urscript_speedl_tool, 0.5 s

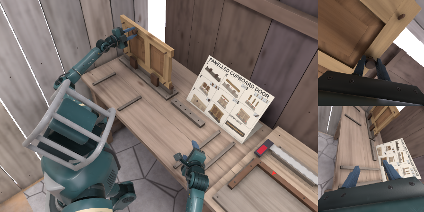R 136 946 577, -2 46 89, 45 -79 42, 67. L -141 850 1310, 75 0 66, -26 -92 29, 30. Base. Camera 1170, 1 75 66, 100 -1 0

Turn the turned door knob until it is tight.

speedl(in_tool([0.000, 0.000, 0.000, 0.00, 0.00, 0.00]), a=5) # right
rq_move(100) # right
speedl(in_tool([-0.002, 0.003, 0.000, 0.00, 0.00, 1.95]), a=5) # left
rq_move(205) # left
set_base([0.000, 0.000, 0.000])
